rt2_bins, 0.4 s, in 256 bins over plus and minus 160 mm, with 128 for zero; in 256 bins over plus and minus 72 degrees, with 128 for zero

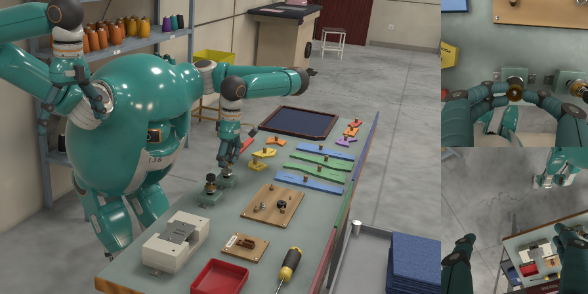R 285 -419 1126, 0 0 -100, 0 100 0, 126, tips 0 -75 146, 12 74 147, -12 74 147. L 377 28 910, 0 -1 -100, 31 -95 1, 17, tips 0 19 129, 12 -16 131, -12 -15 131. Base. Camera 1158 -962 1495, -58 71 -39, 76 65 6

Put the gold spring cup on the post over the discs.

0 128 128 128 128 128 128 0 128 128 128 128 128 128 128 128 128 128 128 120 128 128 128 250 128 128 128 128 128 128 128 128 128 128 128 128
